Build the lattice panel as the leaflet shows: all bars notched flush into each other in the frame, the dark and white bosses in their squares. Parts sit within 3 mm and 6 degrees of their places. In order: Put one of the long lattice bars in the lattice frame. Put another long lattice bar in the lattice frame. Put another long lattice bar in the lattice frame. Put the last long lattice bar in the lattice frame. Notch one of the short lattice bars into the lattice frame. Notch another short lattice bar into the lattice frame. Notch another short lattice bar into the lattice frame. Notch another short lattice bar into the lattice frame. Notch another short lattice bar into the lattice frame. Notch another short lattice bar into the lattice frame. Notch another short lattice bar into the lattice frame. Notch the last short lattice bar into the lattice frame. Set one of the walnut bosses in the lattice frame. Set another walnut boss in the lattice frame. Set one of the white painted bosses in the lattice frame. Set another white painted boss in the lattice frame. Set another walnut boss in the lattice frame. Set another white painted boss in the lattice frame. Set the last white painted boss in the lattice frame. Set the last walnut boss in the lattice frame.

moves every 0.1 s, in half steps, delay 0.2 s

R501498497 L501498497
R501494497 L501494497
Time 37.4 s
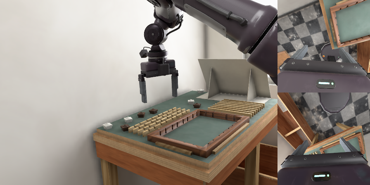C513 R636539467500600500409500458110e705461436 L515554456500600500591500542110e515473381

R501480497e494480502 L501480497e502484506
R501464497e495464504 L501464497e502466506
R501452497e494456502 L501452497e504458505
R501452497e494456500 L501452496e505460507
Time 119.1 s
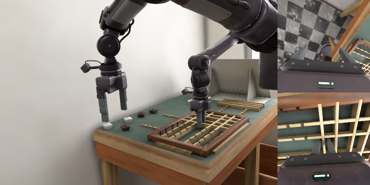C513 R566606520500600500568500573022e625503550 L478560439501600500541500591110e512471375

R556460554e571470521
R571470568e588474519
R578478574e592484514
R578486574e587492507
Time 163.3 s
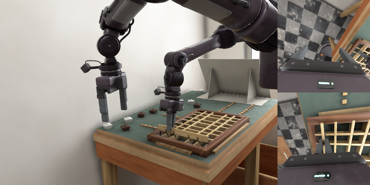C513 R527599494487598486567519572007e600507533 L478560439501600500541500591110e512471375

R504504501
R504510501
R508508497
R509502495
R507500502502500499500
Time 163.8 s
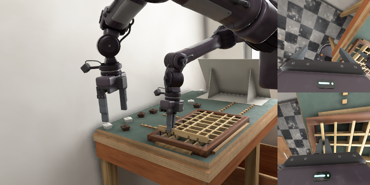C513 R527600494487598486567519572007e600508533 L478560439501600500541500591110e512471375

R506502506503500497500
R501504504509500490500
R500506500517500483500
R500506500517500483500
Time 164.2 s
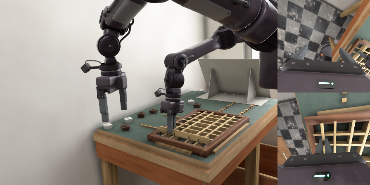C513 R527601494488598487567518572007e600508532 L478560439501600500541500591110e512471375

R502504499515500488500
hold
R504498499
R504498499500500500500
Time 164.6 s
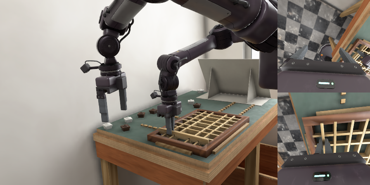C513 R527602494499600499568501573007e591507522 L477560439501600500541500591110e512471375

hold
hold
R504508499
R504516501
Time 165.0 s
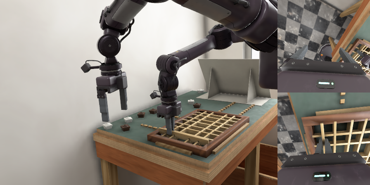C513 R527602494500600500568500573007e591507521 L478560439501600500541500591110e512471376

R504518501
R504516501
R503508501
hold
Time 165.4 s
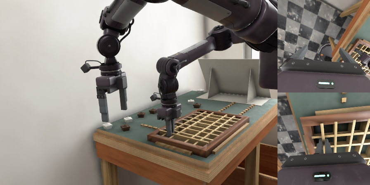C513 R527605494500600500568500573007e591508521 L478560439501600500541500591110e512471375

hold
hold
R502500499500500500515
hold
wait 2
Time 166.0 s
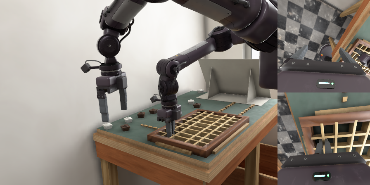C513 R527606494500600500568500573007e590509520 L478560439501600500541500591110e512471376

hold
hold
R504486501
R504466501
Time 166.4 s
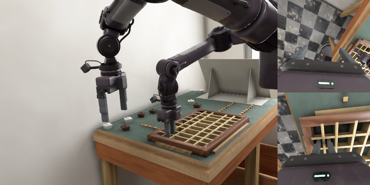C513 R527607494500600500568500573022e590509520 L478560439501600500541500591110e512471376

R509452512e507464512
R520452531500498500500e515450524
R530458555500496500527e526458542
R540466577500494500500e541472549
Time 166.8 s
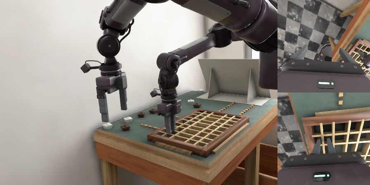C513 R528599496500600500568500573022e591505522 L478560439501600500541500591110e512471375

R547474589500494500500e549474555
R550482592500496500500
R548488591500496500500
R545488590500494500500
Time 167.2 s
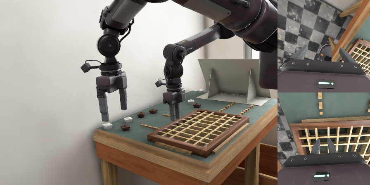C513 R536593513500600500565500576033e601496534 L478560439501600500541500591110e512471376

R547490589500494500500
R550494591500494500500
R548494593500494500500
R548496593
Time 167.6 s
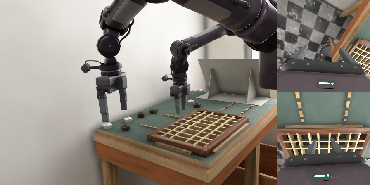C513 R546590533499600500562500579049e613493544 L478560439501600500541500591110e512471375

R548498591500496500500
R548498591500494500500
R548498591500494500500
R548502591502496499500e519494506
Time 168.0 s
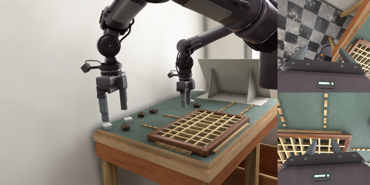C513 R556590554500600500558501581049e624492549 L478560439501600500541500591110e512471375

R548504591502496499500
R548504591500494500500
R548506591500494500500
R548508591500496500500
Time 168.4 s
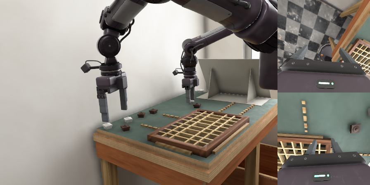C513 R566591575500600500555500583049e631491552 L478560439501600500541500591110e512471375

R545512590500496500500e485528499
R543516584502494499500e475536496
R538520569e470544494
R528522547500496500500e468544488
